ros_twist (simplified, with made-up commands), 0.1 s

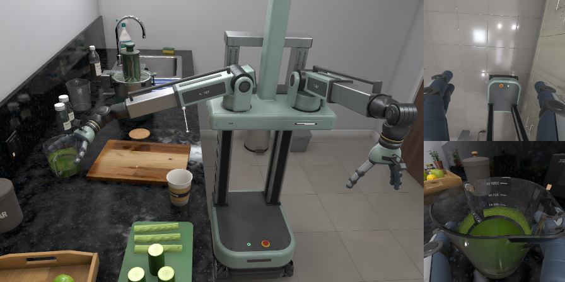R 337 -892 69, 78 -53 -33, -56 -83 -1, 126, tips 0 -73 146, 12 72 147, -12 72 147. L 683 169 184, 0 0 -100, 0 -100 0, 126, tips 0 75 145, 12 -74 147, -12 -74 147. Camera 1415 -429 797, -85 9 -52, 8 100 5

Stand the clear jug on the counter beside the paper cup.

right_twist: {linear: {x: 0.000, y: 0.000, z: 0.000}, angular: {x: 0.00, y: 0.00, z: 0.00}}
right_gripper: {position: 0.126}
right_thumb: {thumb_x: 0.000, thumb_y: 0.000, thumb_z: 0.000}
right_index: {index_x: 0.000, index_y: 0.000, index_z: 0.000}
right_middle: {middle_x: 0.000, middle_y: 0.000, middle_z: 0.000}
left_twist: {linear: {x: 0.000, y: 0.000, z: 0.000}, angular: {x: 0.00, y: 0.00, z: 0.00}}
left_gripper: {position: 0.126}
left_thumb: {thumb_x: 0.000, thumb_y: 0.000, thumb_z: 0.000}
left_index: {index_x: 0.000, index_y: 0.000, index_z: 0.000}
left_middle: {middle_x: 0.000, middle_y: 0.000, middle_z: 0.000}
